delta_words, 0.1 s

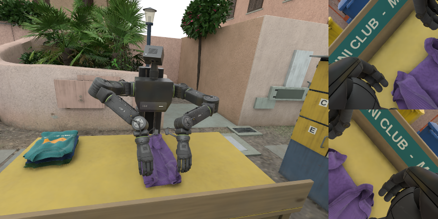R -40 483 579, -1 100 0, 37 0 -93, 36, tips 13 15 104, 18 64 105, 3 63 105, -10 64 102, -23 65 92. L 105 483 611, 0 100 0, -4 0 100, 35, tips 13 -15 104, 18 -63 105, 3 -63 105, -11 -64 102, -23 -65 92. Base. Camera 1329, 2 32 95, 100 -7 0

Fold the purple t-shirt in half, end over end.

R right 6 down 24 near 11 tipaway 2 tipleft 1 close 1t500500500i500500500m500501500r500500500l500500500 L right 1 down 24 near 13 tipaway 2 close 1t500500500i500500500m500500500r500500500l500500500 B500500500
